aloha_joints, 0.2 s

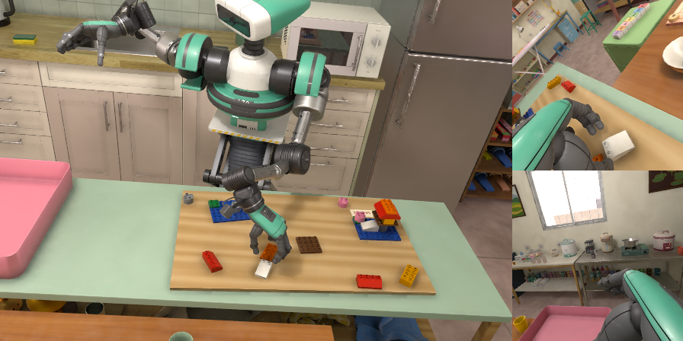R joints 70 116 -20 142 64 -90 127, 388 -426 1225, 77 -11 -63, 6 -97 24, 96, tips 15 -12 123, 21 106 124, 4 106 125, -13 107 122, -28 104 102. L joints 60 -1 -21 64 -24 -114 86, 630 197 867, 1 0 -100, -16 -99 0, 42, tips 15 -19 124, 24 -75 125, 7 -75 125, -10 -40 67, -21 -39 59. Torso joints 215. Base. Camera 1468 273 1677, -83 -13 -55, -21 97 10
[1.042, -0.026, -0.373, 1.115, -0.416, -1.984, 1.502, 0.43, 0.015, -0.019, 0.124, 0.024, -0.075, 0.125, 0.007, -0.075, 0.125, -0.010, -0.040, 0.067, -0.021, -0.039, 0.059, 1.214, 2.031, -0.350, 2.476, 1.122, -1.573, 2.222, 1.00, 0.015, -0.012, 0.123, 0.021, 0.106, 0.124, 0.004, 0.106, 0.125, -0.013, 0.107, 0.122, -0.028, 0.104, 0.102, 0.215, 0.000, 0.000, 0.000]

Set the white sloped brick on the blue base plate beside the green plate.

[1.073, -0.022, -0.386, 1.050, -0.389, -1.976, 1.524, 0.43, 0.015, -0.019, 0.124, 0.023, -0.076, 0.125, 0.006, -0.075, 0.125, -0.010, -0.040, 0.067, -0.021, -0.039, 0.059, 1.216, 2.033, -0.353, 2.477, 1.122, -1.571, 2.222, 1.00, 0.015, -0.012, 0.123, 0.021, 0.106, 0.124, 0.004, 0.106, 0.125, -0.013, 0.107, 0.122, -0.028, 0.104, 0.102, 0.215, 0.000, 0.000, 0.000]
